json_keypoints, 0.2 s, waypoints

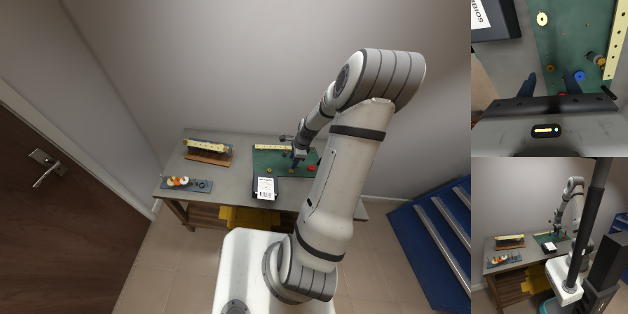R 527 -66 107, 0 1 -100, 100 1 0, 55. Base. Head 8 51. Camera -1 160 746, 63 8 -77, 13 -99 0
{"arm": {"points": [527.5, -67.1, 227.1, 489.5, -66.3, 107.2, 564.8, -65.5, 106.9]}, "base": [0.0, 0.0, 0.000], "head": [0.133, 0.885]}

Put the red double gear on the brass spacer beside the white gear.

{"arm": {"points": [555.7, -165.0, 216.5, 518.1, -166.2, 96.5, 593.3, -164.8, 96.5]}, "base": [0.0, 0.1, 0.000], "head": [0.131, 0.885]}
